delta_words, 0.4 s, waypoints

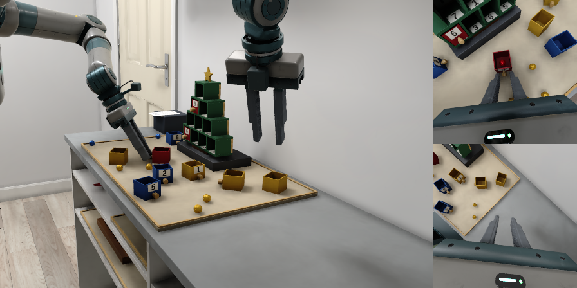R 108 188 763, 16 93 34, 91 0 -42, 34. L -203 365 1189, 50 87 -1, -1 0 -100, 28. Base. Camera 395, 1 26 96, 100 -3 0

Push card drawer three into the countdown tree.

R right 0 tipaway 0 L right 3 down 3 tipaway 0 B500500500
